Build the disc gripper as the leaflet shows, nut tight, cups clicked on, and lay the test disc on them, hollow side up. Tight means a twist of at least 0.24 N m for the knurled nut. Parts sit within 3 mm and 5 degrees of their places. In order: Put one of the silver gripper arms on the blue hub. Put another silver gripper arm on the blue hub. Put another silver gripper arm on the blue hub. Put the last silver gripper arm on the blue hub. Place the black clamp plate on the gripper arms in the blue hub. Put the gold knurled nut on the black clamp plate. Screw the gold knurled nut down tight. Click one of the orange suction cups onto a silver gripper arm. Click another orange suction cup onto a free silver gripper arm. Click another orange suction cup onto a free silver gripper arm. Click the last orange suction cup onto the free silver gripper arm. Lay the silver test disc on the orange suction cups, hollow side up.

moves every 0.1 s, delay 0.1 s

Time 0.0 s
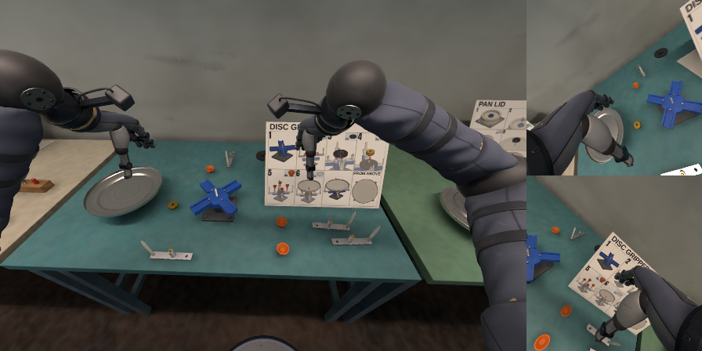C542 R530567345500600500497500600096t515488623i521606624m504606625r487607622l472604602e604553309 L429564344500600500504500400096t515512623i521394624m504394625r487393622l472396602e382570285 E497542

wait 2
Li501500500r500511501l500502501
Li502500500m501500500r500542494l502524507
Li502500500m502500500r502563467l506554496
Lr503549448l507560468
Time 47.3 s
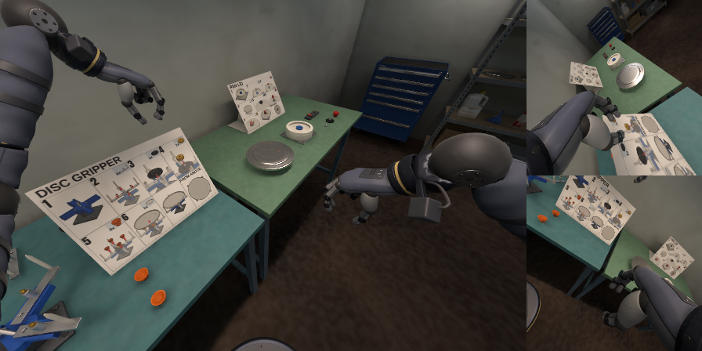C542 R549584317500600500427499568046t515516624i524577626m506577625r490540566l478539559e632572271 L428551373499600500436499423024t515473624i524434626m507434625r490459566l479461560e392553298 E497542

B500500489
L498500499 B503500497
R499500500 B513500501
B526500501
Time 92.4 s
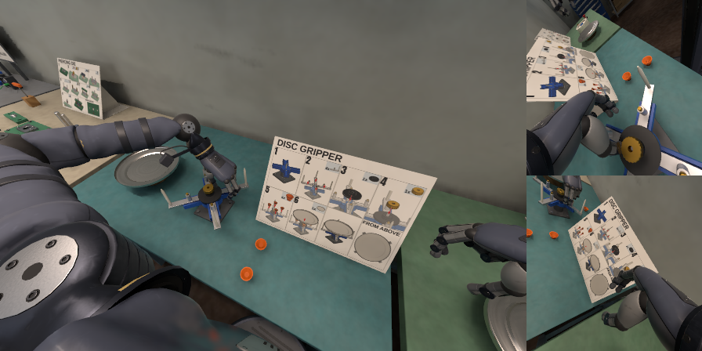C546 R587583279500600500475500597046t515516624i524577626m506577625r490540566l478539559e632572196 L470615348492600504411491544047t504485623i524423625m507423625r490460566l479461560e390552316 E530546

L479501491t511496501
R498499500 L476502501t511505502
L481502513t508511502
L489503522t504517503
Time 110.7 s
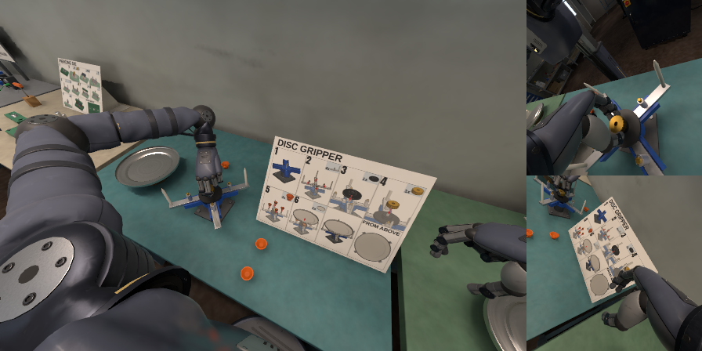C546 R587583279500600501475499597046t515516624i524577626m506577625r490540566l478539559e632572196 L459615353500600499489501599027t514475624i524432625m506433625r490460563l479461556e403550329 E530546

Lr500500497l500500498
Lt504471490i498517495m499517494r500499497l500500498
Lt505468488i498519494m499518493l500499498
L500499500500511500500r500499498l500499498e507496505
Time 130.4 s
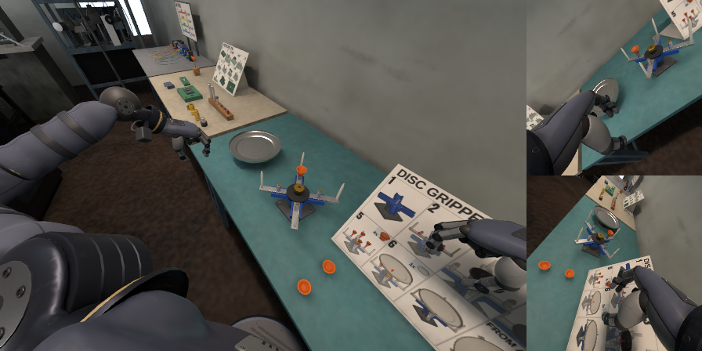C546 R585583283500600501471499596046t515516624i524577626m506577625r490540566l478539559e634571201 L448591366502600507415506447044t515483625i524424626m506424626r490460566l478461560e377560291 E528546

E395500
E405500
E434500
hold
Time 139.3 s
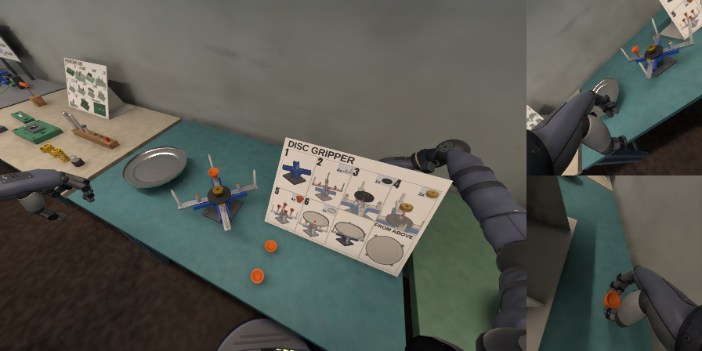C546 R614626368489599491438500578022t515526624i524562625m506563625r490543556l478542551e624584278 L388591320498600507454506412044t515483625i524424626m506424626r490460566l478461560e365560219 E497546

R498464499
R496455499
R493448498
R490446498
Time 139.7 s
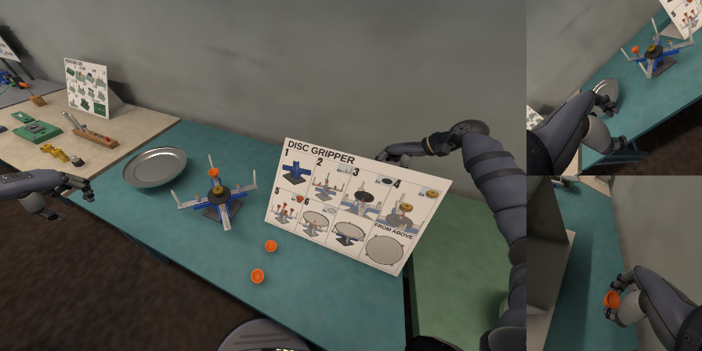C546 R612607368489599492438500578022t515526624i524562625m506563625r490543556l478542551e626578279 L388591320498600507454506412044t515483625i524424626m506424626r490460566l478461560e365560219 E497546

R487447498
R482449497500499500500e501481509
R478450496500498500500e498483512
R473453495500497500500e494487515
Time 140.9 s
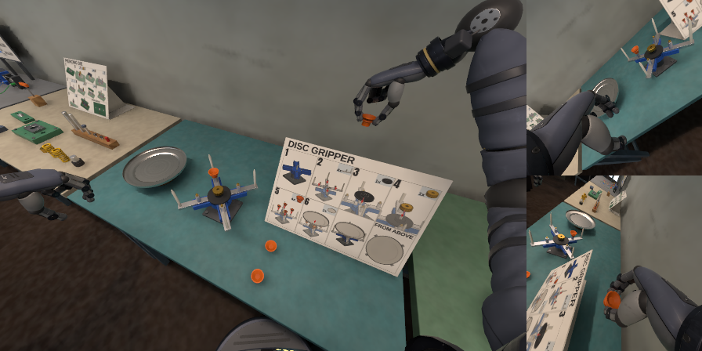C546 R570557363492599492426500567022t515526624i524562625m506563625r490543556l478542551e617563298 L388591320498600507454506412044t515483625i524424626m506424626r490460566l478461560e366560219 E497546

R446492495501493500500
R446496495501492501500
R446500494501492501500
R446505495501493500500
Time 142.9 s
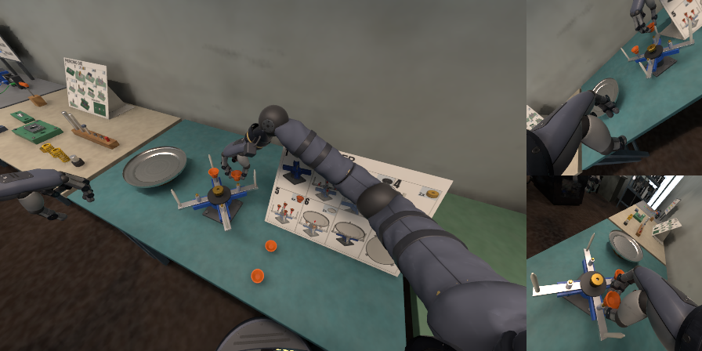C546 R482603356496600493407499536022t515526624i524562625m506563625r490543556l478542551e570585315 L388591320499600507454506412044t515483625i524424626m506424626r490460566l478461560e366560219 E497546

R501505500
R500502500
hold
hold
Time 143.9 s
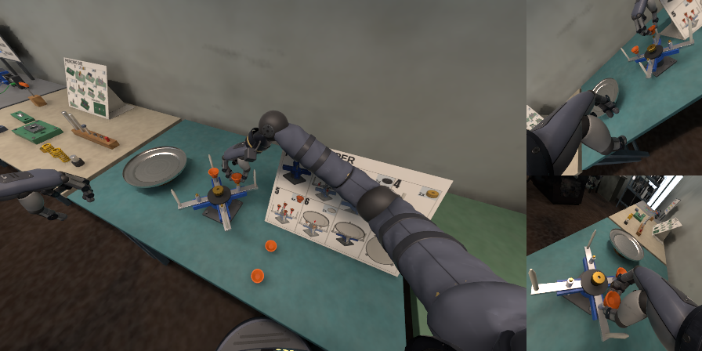C546 R482606357496600496407497536022t516526624i523562625m506563624r490543556l478542551e571587314 L388591320499600507454506412044t515483625i524424626m506424626r490460566l478461560e366560219 E497546

R500505500507500500500
R500505500t501511498
R500505500
R500505500
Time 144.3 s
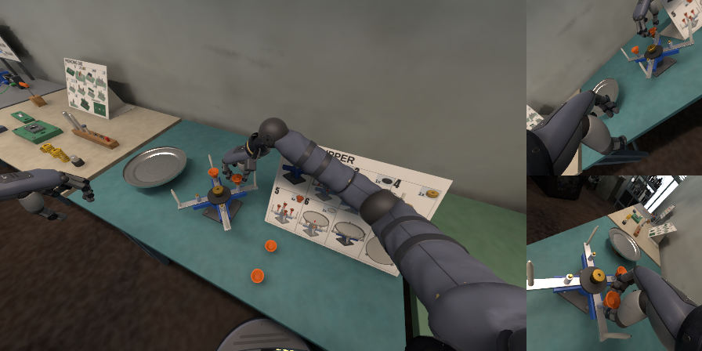C546 R482608357496600503407495536022t516526624i523562625m506563624r490543556l478542551e572588313 L388591320499600507454506412044t515483625i524424626m506424626r490460566l478461560e365560219 E497546

R500505500
R500505500
R500505500
R500505500
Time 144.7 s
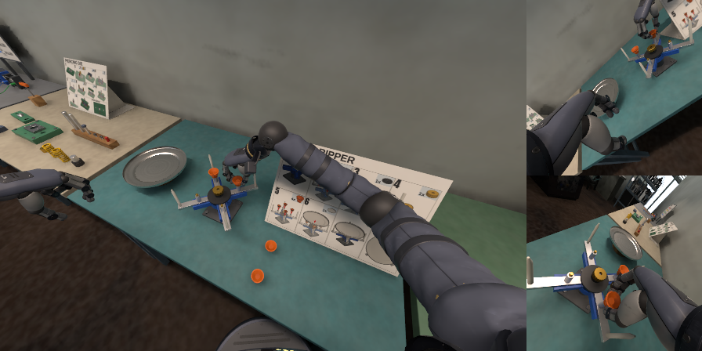C546 R482610357496600502407495536022t515526624i523562625m506563624r490543556l478542551e573590313 L388591320499600507454506412044t515483625i524424626m506424626r490460566l478461560e366560219 E497546

hold
hold
R501500500
R501498500t500511498i499492498m501498500
R500497500
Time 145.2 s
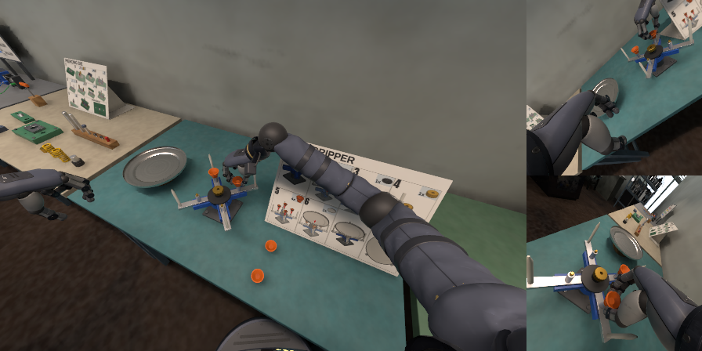C546 R482611357496600502407495536022t515526624i523562625m505563624r490543556l478542551e573590312 L388591320499600507454506412044t515483625i524424626m506424626r490460566l478461560e366560220 E497546

R500497500
hold
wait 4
L507502499t500501500i500499500m500499500
R500499500t500508498i499493498m500498499 L515506497500501500500
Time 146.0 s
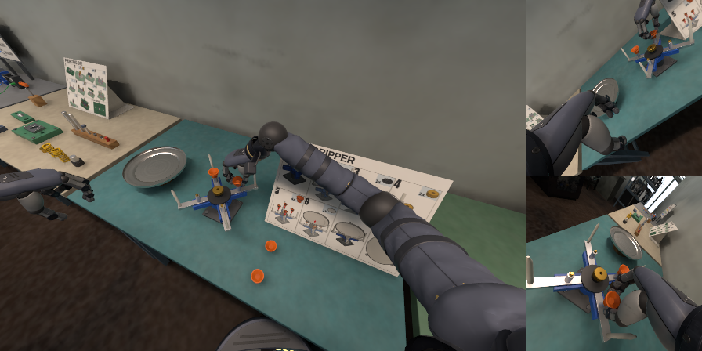C546 R482610357496600502407495536022t515526625i524562625m506563625r490543556l478542551e573590312 L388591320499600507454506412044t515483625i524424626m506424626r490460566l478461560e366560219 E497546

R501500500t500503500i500498500m500499500 L524509495500504500500
R501499500t500499500i500501500m500501500 L533511494500507500500
R501496500t500498500i500502500m500503500 L542513493499511500500
R500491500t500497500i500503500m500504500 L549514492499514500500
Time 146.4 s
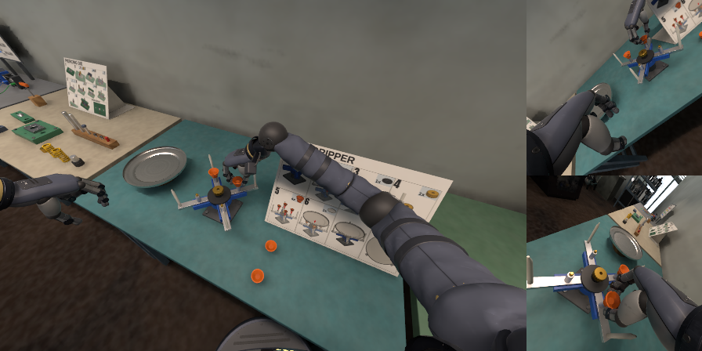C546 R482610357496600503407495536024t516525625i524563626m506563625r490543556l478542551e573590313 L398595318499600507449505414046t515484625i524423626m507423626r490460566l478461560e366559219 E497546

R500483499t500496500i500504500m500504500 L552513491499516500500
R500476499t500492499i500512499m500511499r500498503l501498502 L553512490499517500500
R500469499i499511499r500498506l501497503 L553511490499518499500
R501463500t500508500i499495500m500495500r500498509l500498508 L553511490499520499500
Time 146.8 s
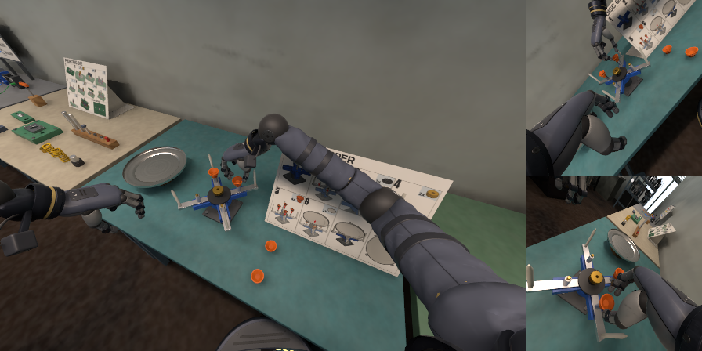C546 R482604357496600503407495536037t515519625i524570626m506571625r490542557l478541551e572587314 L421601314500600505430504429046t515484625i524423626m507423626r490460566l478461560e364555226 E497546

R502456500500500499500t500509500i500494500m500492500r500499507e497473511 L552511490499521500500
R504451498t500504500i500499500m500499500e498470511 L552510489499521500500
R509450495499499499500t500508499i500497499m500498499r499500500l501500500 L553509488499521500500e506484552
R516453492t500504500i500495500m500496500r500500501l501500500 L553509488499521500500e510480558
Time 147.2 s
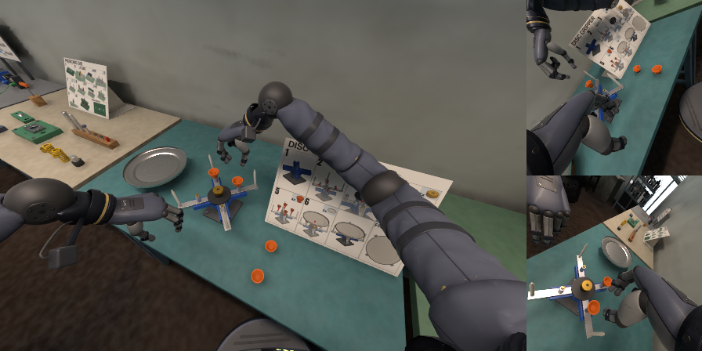C546 R483585357496600503407496536031t515523624i524570626m506569625r490540566l478539559e571576319 L444606309501600504411502454046t515484625i524423626m507423626r490460566l478461560e364550244 E497546

R524457490i500495500m500496500 L553508488499521500500
R531462487500499500500i500499500m499500500r500500501 L553510487499520500500
R536469485499499499500t500506498i499498499m500498499r500500498l500500499 L553511487499519500500
R540475483499499499500t500501500i500499500m500499500r500500499l500500501 L552512487499518500500e538494562
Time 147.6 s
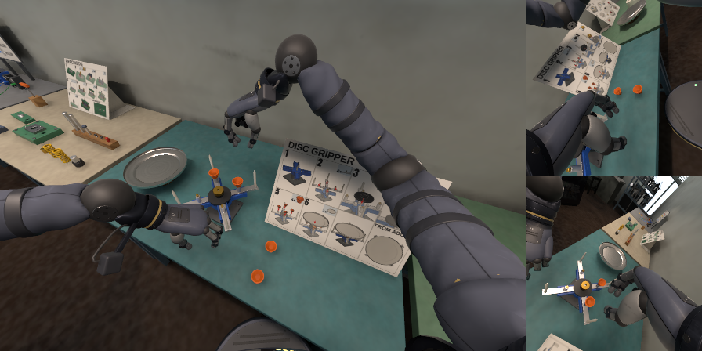C546 R493566352497600502406496535024t515527624i524566625m506567625r490540566l479539559e576567320 L467611303501600501401501484046t515484625i524423626m507423626r490460566l478461560e372544271 E497546

R543482481t500504499i500497500m500497500r500500499l500500499 L551514486500517500500e545497559
R545488480499499499500t500507498i500496499m500496499r500500497l500500498 L549516485500515500500e546504552
R546495479t500498500i500501500m500500501r500500501l500500501 L541519486500512500500e541509541
R546502479499499499500 L531521489500509500500
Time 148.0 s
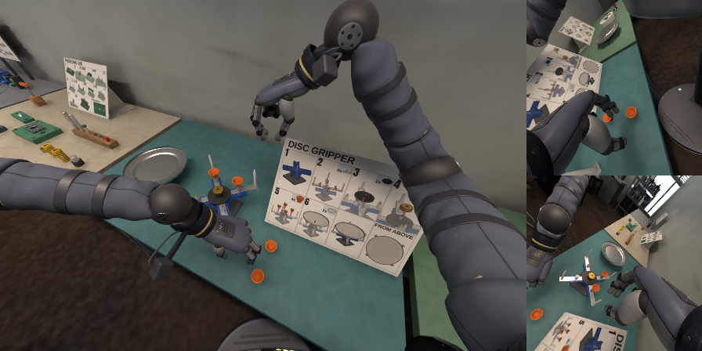C546 R511557344498600502406497534015t516533623i523563625m506564624r490540564l479539558e589564316 L489616296500600500401500510046t515484625i524423626m507423626r490460566l478461560e391542297 E497546

R544510479499498499500t499494502m500502501r500500502 L519519493500505499500
R542518479 L509515496500502499500
R538526481499499499500 L503510498
R534532483 L500505500
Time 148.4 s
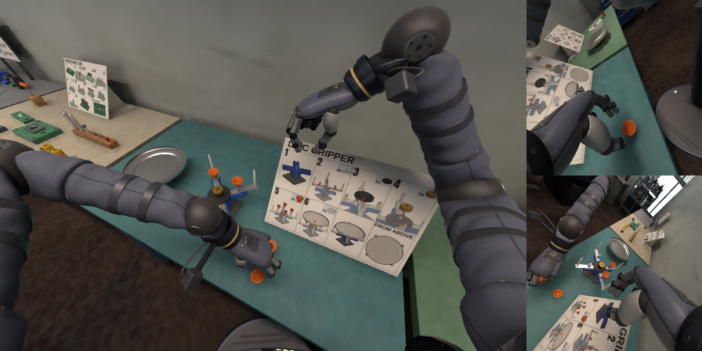C546 R531561334498600502405498532022t515528624i524565625m506565625r490540566l479539560e605570306 L499624292500600500402500520046t515484625i524423626m507423626r490460566l478461560e402548306 E497546

R527540485
R520544488499499499500 L500500500
R511541491 L500500500
R504536495
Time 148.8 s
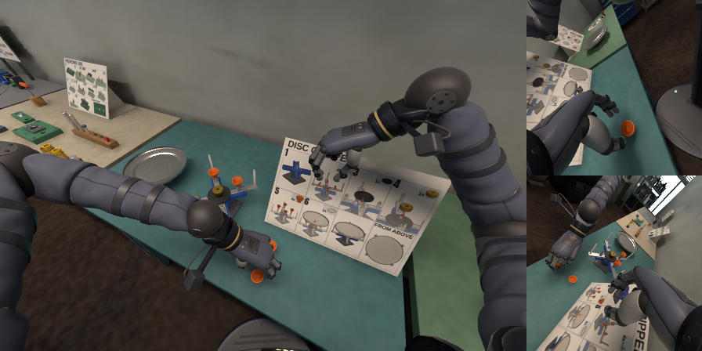C546 R543577328499600501405499531022t515528625i524565625m506565625r490540566l479539560e618579290 L499626292500600500402500520046t515484625i524423626m507423626r490460566l478461560e402549307 E497546

R500527498
R499518499
R499510500
R499505500
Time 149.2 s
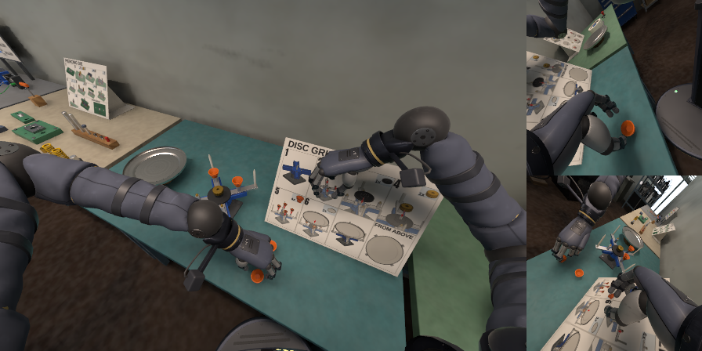C546 R544590326500600500405500531022t515528625i524565625m506565625r490540566l479539560e622584282 L499626292500600500402500520046t515484625i524423626m507423626r490460566l478461560e402549306 E497546

hold
hold
hold
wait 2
L500505500
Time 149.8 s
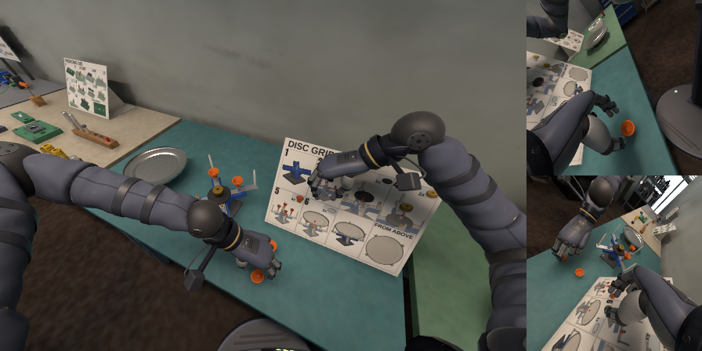C546 R544591326500600500405500531022t515528625i524565625m506565625r490540566l479539560e622584282 L499626292500600500402500519046t515484625i524423626m507423626r490460566l478461560e402549307 E497546

L500512499
L499520499
L499525499
L500521500
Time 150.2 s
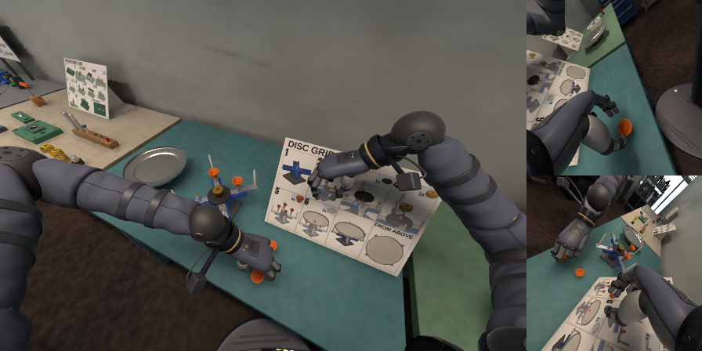C546 R544591326500600500405500531022t515528625i524565625m506565625r490540566l479539560e622584282 L499632292500600500402500519046t515484625i524423626m507423626r490460566l478461560e403555307 E497546

L500514500
L500508500
L500504500
hold
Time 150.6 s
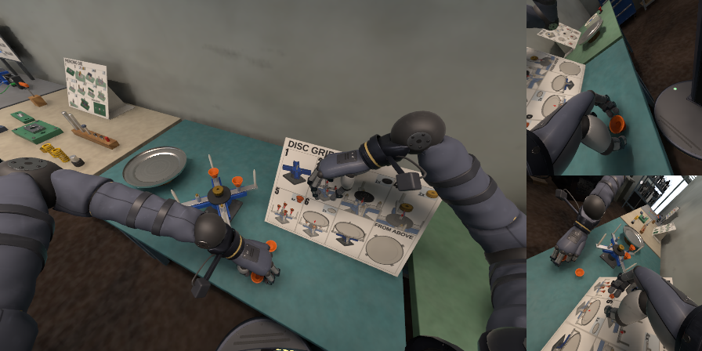C546 R544591326500600500405500531022t515528625i524565625m506565625r490540566l479539560e622584282 L499638292500600500402500520046t515484625i524423626m507423626r490460566l478461560e403558307 E497546

hold
L500500500t500495500i500505500m500505500
Lt500494500i500506500m500506500
Lt500494500i500506500m500506500
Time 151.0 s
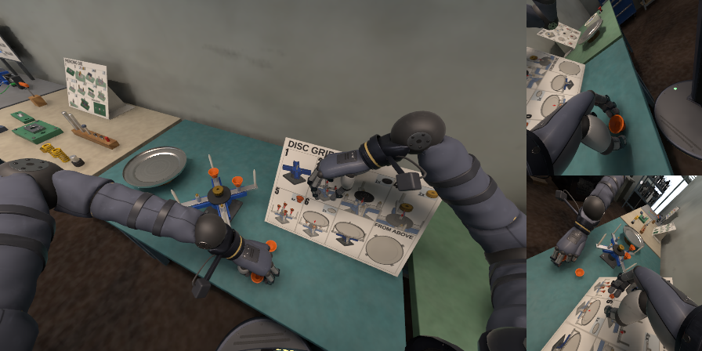C546 R544591326500600500405500531022t515528625i524565625m506565625r490540566l479539560e622584282 L499638292500600500402500520041t515481625i524426626m506426626r490460566l478461560e403558307 E497546

Lt500495500i500506500m500506500
Lt500495500i500506500m500506500
Lt500495500i500506500m500506500
Lt500495500i499506500m500506500
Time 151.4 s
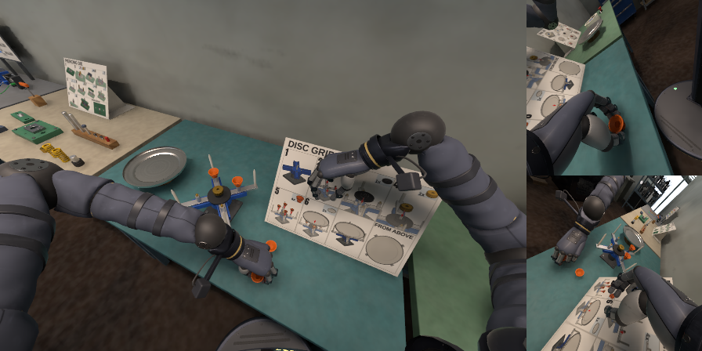C546 R544591326500600500405500531022t515528625i524565625m506565625r490540566l479539560e622584282 L499638292500600500402500519027t515475625i524433626m506433626r490460566l478461560e403558307 E497546

Lt500498499i499502499m500502499
Lt500494498i499503499m500503498
Lt501489497i499504498m500504497r500500497l501499498
Lt501486497i499506499m500505498
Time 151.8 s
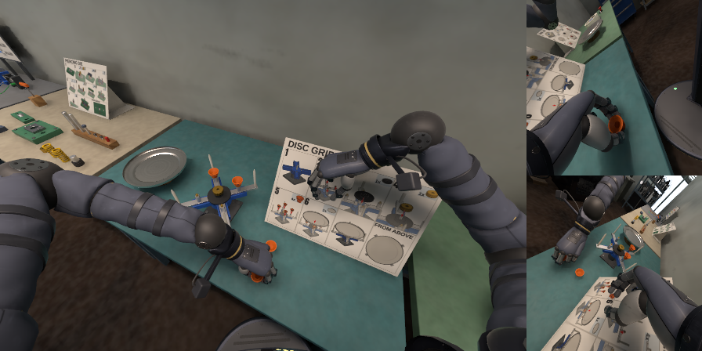C546 R544591326500600500405500531022t515528625i524565625m506565625r490540566l479539560e622584282 L499638292500600500402500519023t515474624i524435625m507436625r490460566l478461559e403558307 E497546

Lt501488497r500500497l501499497
Lr500500497
Li499507498m499505498r500500497l500500498
Lt500490498m499506498r500500497l500500498
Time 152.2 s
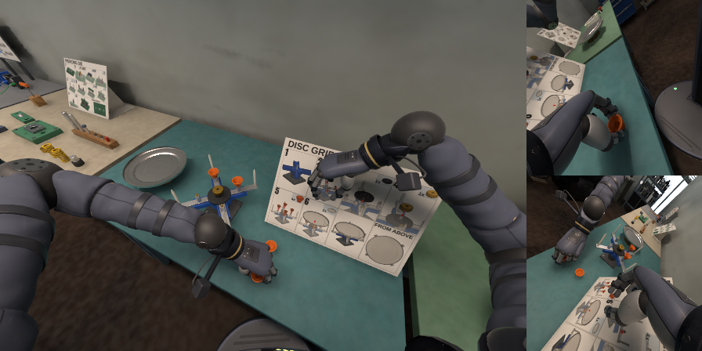C546 R544591326500600500405500531022t515528625i524565625m506565625r490540566l479539560e622584282 L499638292500600500402500519022t515472624i524435626m506436625r490460561l479460556e403558307 E497546

L500498500
L500496500m500505498r500499497l500499498
L500492500
L500487500r500499498l500499498e500487501
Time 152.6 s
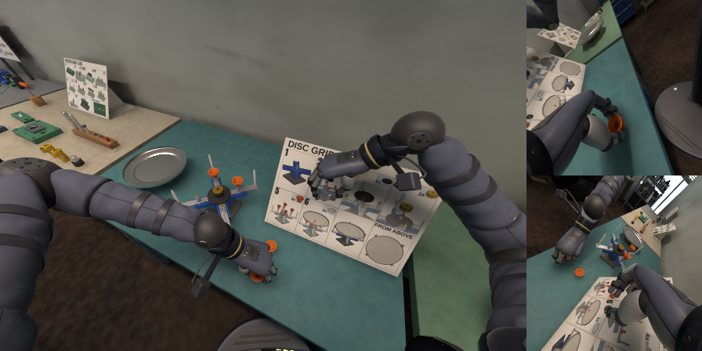C546 R544591326500600500405500531022t515528625i524565625m506565625r490540566l479539560e622584282 L499636292500600500402500519022t515473624i524436625m506436625r490459558l478459553e403557307 E497546

L500483499
L500482499
L500487500r500499499l500499499
L500494500
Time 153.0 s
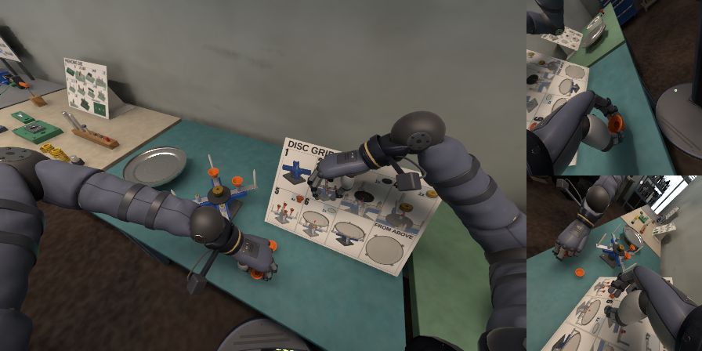C546 R544591326500600500405500531022t515528625i524565625m506565625r490540566l479539560e622584282 L499630292500600500402500519022t515473624i524436625m506436625r490459557l478459552e403552307 E497546

L500498500
L500499500r499499499
hold
hold
L499493501
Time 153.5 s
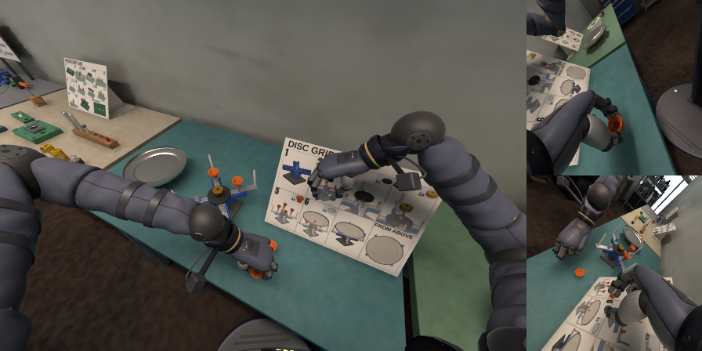C546 R544591326500600500405500531022t515528625i524565625m506565625r490540566l479539560e622584282 L499629292500600500402500519022t515473624i524436625m506436625r490458556l478458551e402551307 E497546

L498486504500499500500
L497479511500495500500
L495473520500492500500
L493469531501488499500
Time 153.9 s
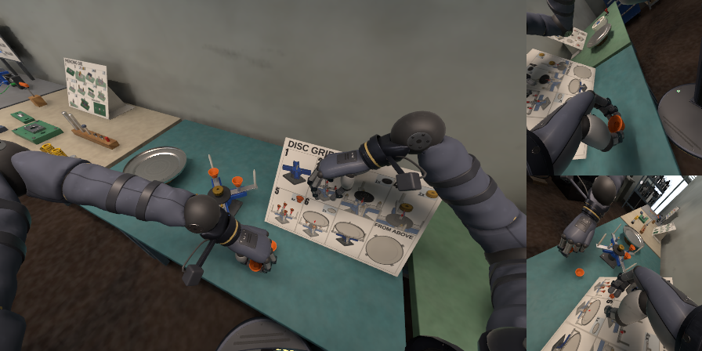C546 R544591326500600500405500531022t515528625i524565625m506565625r490540566l479539560e622584282 L498620297500600500401500513022t515473624i524436625m506436625r490458556l478458551e399545304 E497546

L492469539501485499500e487480488
L492470541500483499500e489481489
L491471541501482499500e490484489
L487474540501482499500e489487488
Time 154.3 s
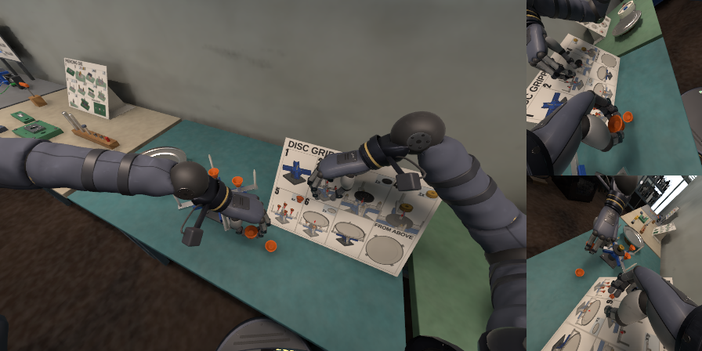C546 R544591326500600500405500531022t515528625i524565625m506565625r490540566l479539560e622584282 L494607315502600502401502488022t515473624i524436625m506436625r490458556l478458551e394537299 E497546

L481477538501482499500
L471483535501482500500
L462492531501483500500
L462504522501486499500
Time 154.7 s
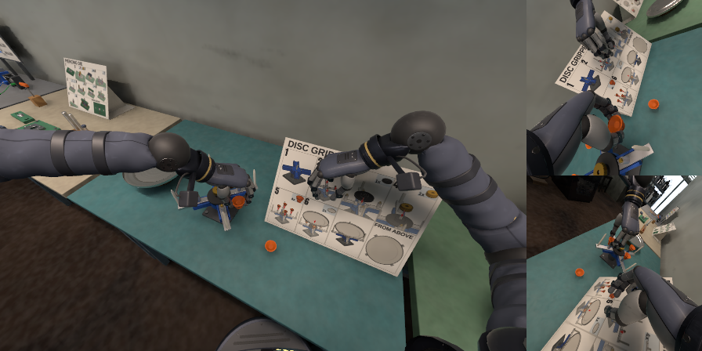C546 R544591326500600500405500531022t515528625i524565625m506565625r490540566l479539560e622584282 L485599329502600503406503465022t515473624i524436625m506436625r490458556l478458551e389535294 E497546

L468512513501490500500
L479515506501494500500e489505488
L489514502501497500500
L496509501
